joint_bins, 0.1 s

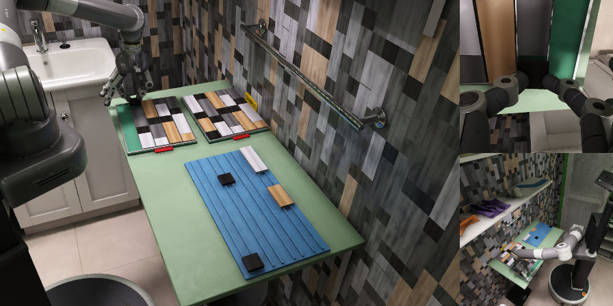R joints -74 71 -66 95 48 84 168, 541 313 57, -8 4 -100, -89 44 9, 17, tips 0 -22 176, 30 95 176, 0 18 179, -30 105 172. Torso joints 824. Base. Camera -162 -827 818, 58 53 -62, 70 -72 3

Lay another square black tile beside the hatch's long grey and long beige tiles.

128 129 128 128 129 127 128 4 128 128 128 128 128 128 128 128 128 128 128 128 128 128 128 128
